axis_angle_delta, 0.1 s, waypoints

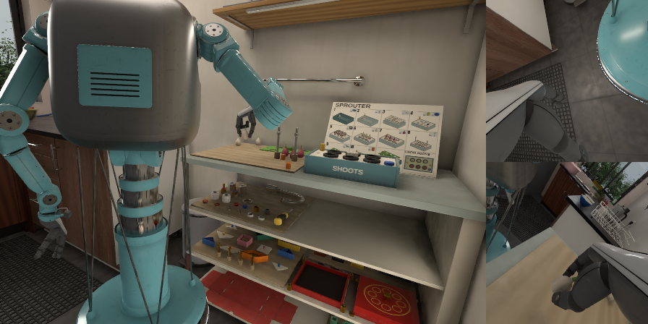R 254 -375 871, 1 0 -100, 52 85 1, 15, tips 15 26 125, 16 68 125, 7 44 67. L 28 341 444, -54 17 -83, -84 -1 54, 96, tips 15 12 123, 21 -106 124, 4 -106 125. Base. Camera -840 -263 1007, 97 -9 -23, -9 -100 4

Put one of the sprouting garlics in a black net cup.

right position: -2.0 -4.1 0.9; rotation: -0.05 0.02 -1.00 9.5; gripper: 0.1; thumb: 0.1 0.5 -0.1; index: 0.1 -0.5 -0.1; middle: 0.0 0.0 0.0
left position: -0.1 -0.1 0.1; rotation: 0.34 -0.89 -0.31 0.2
base: 0.0 0.0 0.0
